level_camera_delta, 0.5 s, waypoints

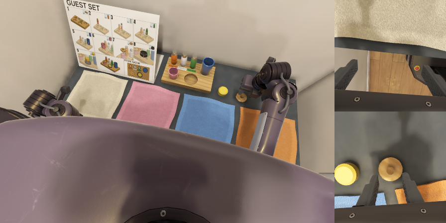R 358 613 336, 6 98 18, 94 0 -33, 39. L -388 635 202, 0 100 0, 97 0 -24, 110. Base. Head 14 68. Camera 1477, 0 93 38, 100 0 0

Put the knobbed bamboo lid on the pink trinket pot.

R503534507500500499500 B500500500
